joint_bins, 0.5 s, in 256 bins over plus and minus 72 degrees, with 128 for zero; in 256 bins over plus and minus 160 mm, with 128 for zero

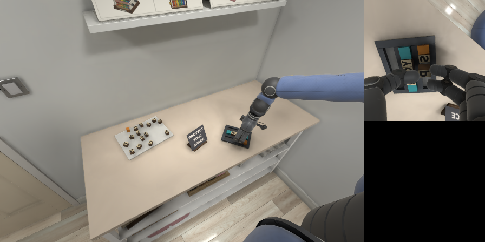R joints 97 77 -121 110 -57 -7 -9, 617 -558 58, 13 8 -99, -63 77 -2, 16, tips 0 -21 159, 15 19 160, -15 16 159. Torso joints 786. Camera 132 -36 805, 67 -23 -70, -32 -95 0

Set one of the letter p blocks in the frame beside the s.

126 129 128 126 133 131 123 1 128 128 128 128 128 128 128 127 128 128
